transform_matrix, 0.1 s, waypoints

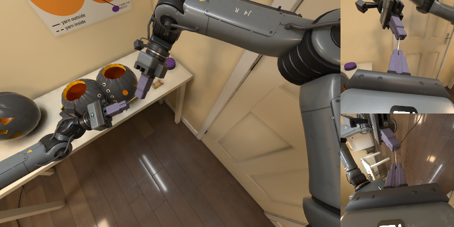R 492 18 277, -46 56 -69, 44 -53 -72, 2. L 494 85 228, 10 -97 20, -98 -13 -13, 1. Base. Camera 222 -15 632, 45 -11 -89, -24 -97 0
right matrix: 0.772 0.441 -0.458 0.492 0.636 -0.534 0.557 0.018 0.001 -0.721 -0.692 0.277; gripper: 0.002
left matrix: -0.156 -0.983 0.099 0.494 0.188 -0.128 -0.974 0.085 0.970 -0.134 0.205 0.228; gripper: 0.001
base: 0.000 0.000 0.000

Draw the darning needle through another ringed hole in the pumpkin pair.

right matrix: 0.773 0.441 -0.455 0.491 0.634 -0.538 0.556 0.019 0.000 -0.718 -0.696 0.277; gripper: 0.000
left matrix: -0.142 -0.985 0.099 0.494 0.190 -0.125 -0.974 0.085 0.971 -0.120 0.205 0.228; gripper: 0.000
base: 0.000 0.000 -0.001
